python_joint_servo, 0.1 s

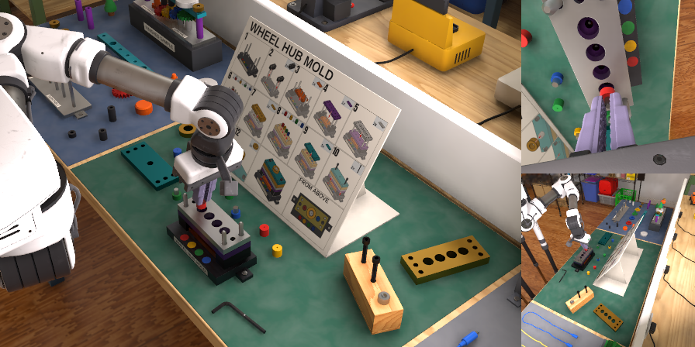R joints -76 107 89 134 85 92 33, 580 106 984, 0 28 -96, -100 1 1, 7. Torso joints 672. Base. Camera 56 -748 1861, 47 61 -64, 79 -61 0
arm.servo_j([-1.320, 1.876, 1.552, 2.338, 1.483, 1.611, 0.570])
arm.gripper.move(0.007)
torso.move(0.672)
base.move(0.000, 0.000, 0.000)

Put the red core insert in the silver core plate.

arm.servo_j([-1.316, 1.870, 1.568, 2.340, 1.497, 1.604, 0.564])
arm.gripper.move(0.000)
